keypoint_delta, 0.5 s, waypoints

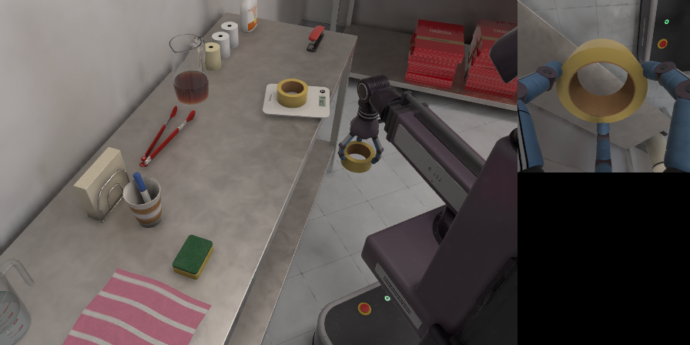R 322 951 993, 0 100 0, -19 0 -98, 96, tips 0 -58 147, 48 26 147, -48 27 146. Camera 1693, 0 73 69, 100 0 0

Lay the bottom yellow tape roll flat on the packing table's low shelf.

R500628500497500485503500514t500524498i472481494m527481495
